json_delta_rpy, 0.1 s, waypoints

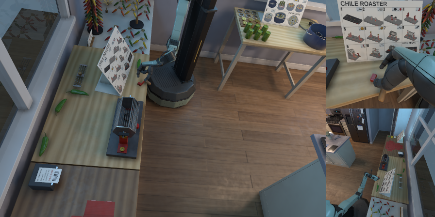R 566 417 58, 46 32 -83, 57 -82 -1, 24, tips 19 27 149, 20 88 150, 8 52 88, -13 48 79. Base. Camera 1072 1476 1352, -34 -47 -81, -91 40 15

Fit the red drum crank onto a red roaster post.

{"arm": {"position": {"x": 1.7, "y": 0.2, "z": -5.0}, "rotation": {"roll": 0.0, "pitch": -0.1, "yaw": 0.0}, "grip": 0.22, "thumb": {"thumb_x": 0.1, "thumb_y": -1.9, "thumb_z": 0.3}, "index": {"index_x": -0.4, "index_y": 0.2, "index_z": 0.2}, "middle": {"middle_x": 0.0, "middle_y": 1.0, "middle_z": 2.0}, "ring": {"ring_x": 0.0, "ring_y": -0.1, "ring_z": 0.9}}}
